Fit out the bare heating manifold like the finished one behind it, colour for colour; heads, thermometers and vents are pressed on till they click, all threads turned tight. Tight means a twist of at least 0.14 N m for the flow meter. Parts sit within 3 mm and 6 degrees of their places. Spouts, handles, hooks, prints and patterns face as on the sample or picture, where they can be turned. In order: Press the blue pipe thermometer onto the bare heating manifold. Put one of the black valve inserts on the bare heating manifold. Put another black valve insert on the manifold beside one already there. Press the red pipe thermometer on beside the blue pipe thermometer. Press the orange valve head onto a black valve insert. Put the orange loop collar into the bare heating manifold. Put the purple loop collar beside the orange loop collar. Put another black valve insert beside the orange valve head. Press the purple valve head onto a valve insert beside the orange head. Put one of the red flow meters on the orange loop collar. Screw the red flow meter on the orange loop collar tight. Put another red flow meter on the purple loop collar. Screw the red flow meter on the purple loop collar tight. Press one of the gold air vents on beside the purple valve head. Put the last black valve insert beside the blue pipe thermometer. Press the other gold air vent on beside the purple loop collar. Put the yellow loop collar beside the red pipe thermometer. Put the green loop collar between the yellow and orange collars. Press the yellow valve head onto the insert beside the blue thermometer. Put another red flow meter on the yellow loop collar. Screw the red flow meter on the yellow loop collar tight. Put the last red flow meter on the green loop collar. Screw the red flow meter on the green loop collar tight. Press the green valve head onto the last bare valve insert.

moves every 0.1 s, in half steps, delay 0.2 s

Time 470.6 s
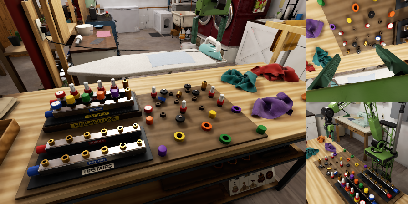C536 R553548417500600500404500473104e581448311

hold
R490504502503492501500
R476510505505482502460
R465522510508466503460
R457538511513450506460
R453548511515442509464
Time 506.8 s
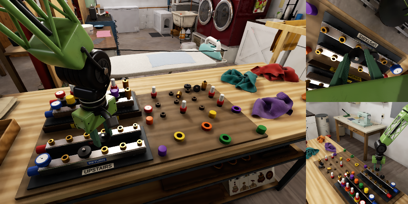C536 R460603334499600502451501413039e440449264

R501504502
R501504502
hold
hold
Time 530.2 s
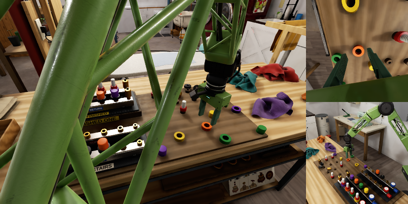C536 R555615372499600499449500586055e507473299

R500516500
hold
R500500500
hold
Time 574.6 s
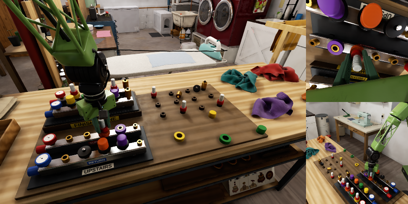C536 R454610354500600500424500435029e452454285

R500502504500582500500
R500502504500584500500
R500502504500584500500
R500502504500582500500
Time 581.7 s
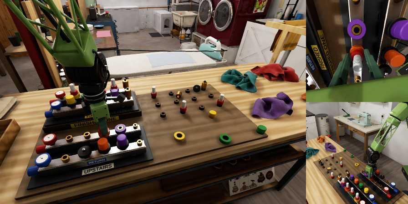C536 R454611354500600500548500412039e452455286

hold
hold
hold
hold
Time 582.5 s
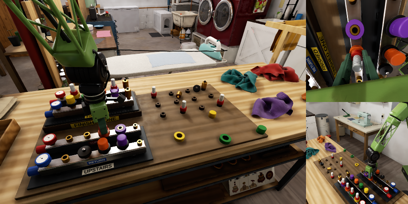C536 R454611354500600499539499408029e452455286

R499498503500584500500
R499498503500584500500
R498498501500584500500
R498498501500584500500
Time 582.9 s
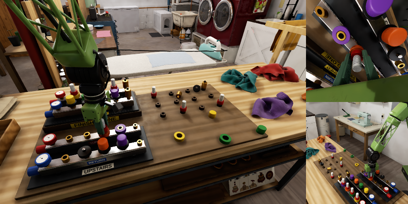C536 R454611354499600500480499402029e453455286

R498498501500584500500
R498498501500584500500
R498498501499584498500
R498498501499584498500
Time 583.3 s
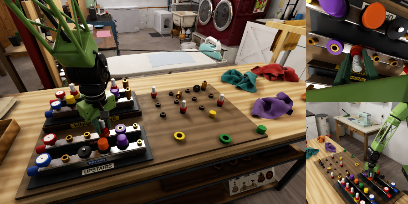C536 R454611354499600500427500432029e453455286

R498498501500584500500
R498498501500584500500
R498498501500584500500
R498498501500584500500
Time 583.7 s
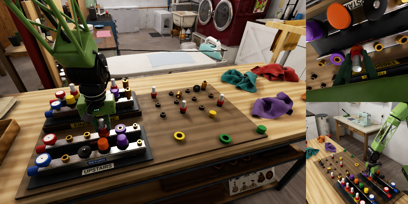C536 R454611354499600500401500487029e453454286

R498498501500584500500
R498498501499584498500
R498498501499584498500
R498498501499584498500
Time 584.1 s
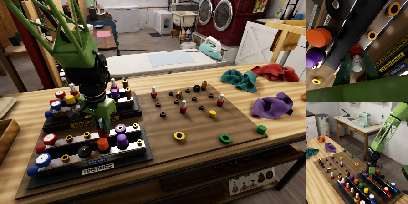C536 R454611354500600501416499554029e452454286

R498498501499584498500
R498498501499584498500
R498498501499584498500
R498498501500584500500
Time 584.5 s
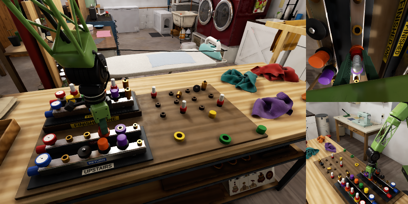C536 R454611354500600501455499589029e452454286

R498498501500584500500
R498498501498584501500
R498498501498584501500
R498498501500584500500
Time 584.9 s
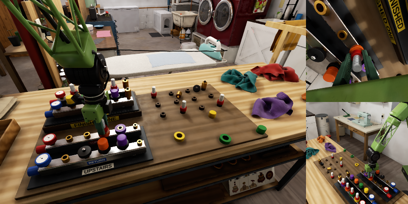C536 R454612354500600501515499599029e452454286

R498498501500584500500
R498498501498584501500
R498498501498584501500
R498498501500584500500
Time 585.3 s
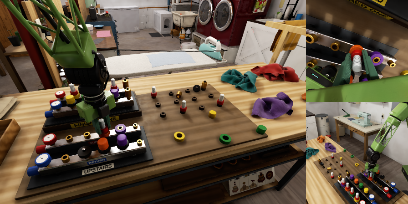C536 R454612354501600500570499572029e452455286

R498498501500576500510
R498498501500546500500
hold
hold
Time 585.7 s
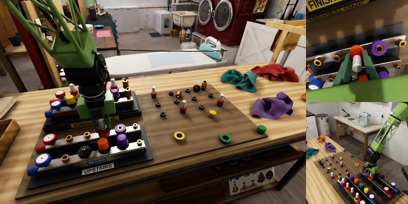C536 R454612354501600500597499523032e452455286

R500500500498492501500
R500500500498462501500
R501500502500434500500
R500500500501420502500
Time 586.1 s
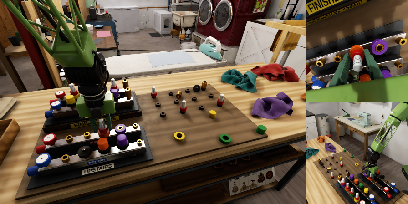C536 R454611354500600499596500527039e452455286

R500500500501418502500
R500500500500418500500
R500500500500418500500
R500500500500418500500
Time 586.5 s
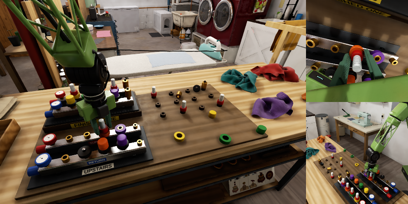C536 R454611354500600500565500576039e452455286

R500500500500418500500
R500500500500418500500
R500500500500418500500
R500500500500418500500
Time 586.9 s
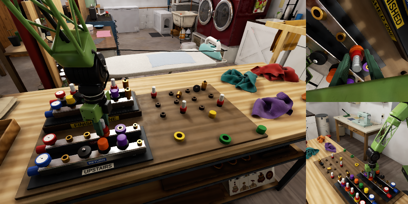C536 R454611354501600500509500600039e452455286

R500500500500418500500
R500500500500418500500
R500500500500418500500
R500500500500418500500
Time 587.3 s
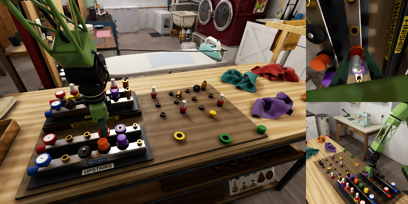C536 R454611354500600500450500587039e452455286

R500500500500418500500
R500500500500418500500
R500500500498418501500
R500500500498418501500
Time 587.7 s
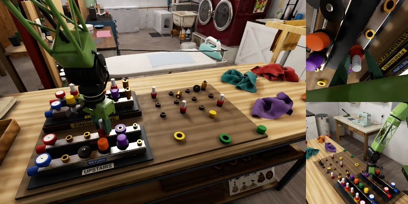C536 R454611354500600501409500542039e452454286

R500500500500418500500
R500500500500418500500
R500500500500418500500
R500500500500418500500
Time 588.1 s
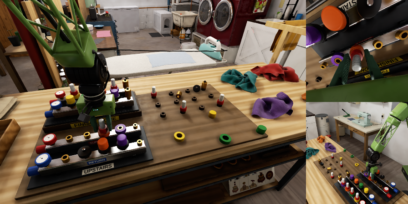C536 R454611354500600500402500482039e452455286

R499500498500418500500
R500500500500418500500
R500500500500418500500
R500500500500418500500
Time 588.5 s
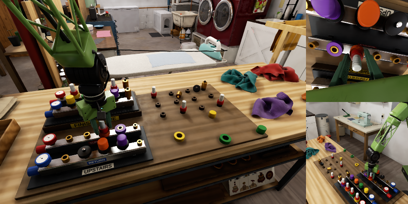C536 R454611354500600500431500428039e452455286

R500500500500416500500
R500500500498416501500
R500500500498418501500
R500500500500418500500
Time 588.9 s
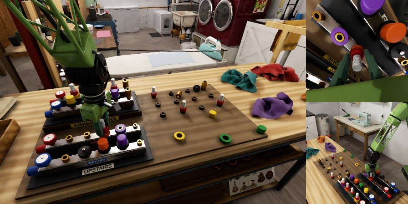C536 R454611354500600500486500401039e452455286

R500500500501420502500
R500500500501444502500
R500500500500476500500
hold
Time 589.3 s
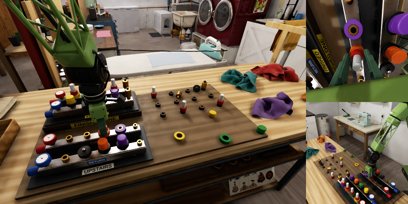C536 R454611354499600499543500410039e452455286

hold
R501500502500500500500
hold
R500500500500500500480
hold
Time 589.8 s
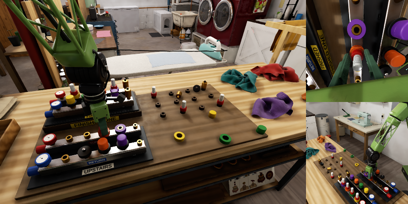C536 R454611354500600499548500412039e452455286

hold
hold
hold
hold
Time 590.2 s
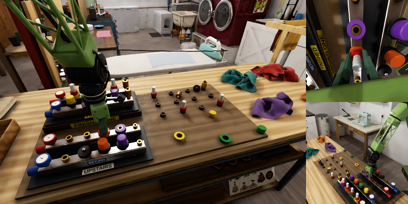C536 R454611354500600499548500412029e452455286

R499500503500510500500
R499500503500542500500
R499500503500570500500
R499500503500580500500
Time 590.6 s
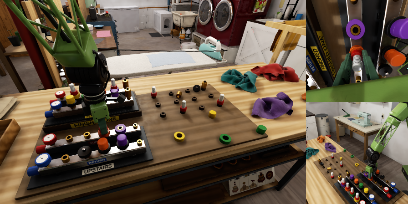C536 R454611354500600499542499409029e452455286

R499500503500582500500
R499500503500584500500
R499500503500584500500
R498500501500584500500
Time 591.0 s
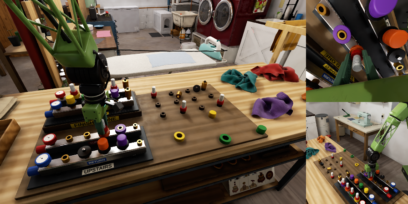C536 R454611354499600500477500403029e453455286

R498500501499584498500
R498500501499584498500
R498500501500584500500
R498500501500584500500
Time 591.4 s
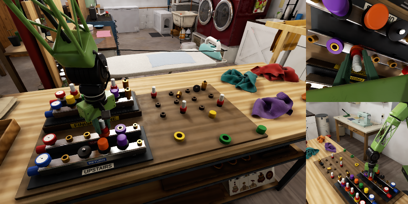C536 R454612354500600500430500429029e452455286

R498500501500584500500
R498500501500584500500
R498500501500584500500
R498500501500584500500
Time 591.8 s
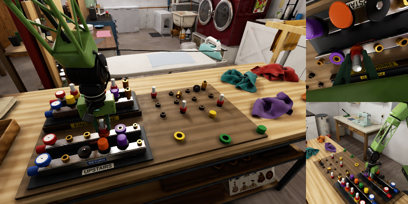C536 R454612354500600500402500483029e452455286

R498500501500584500500
R498500501500584500500
R498500501500584500500
R498500501499584498500
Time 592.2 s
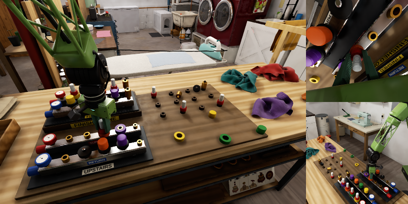C536 R454612354500600501410499543029e452455286

R498500501499584498500
R498500501500584500500
R498500501500584500500
R498500501499584498500
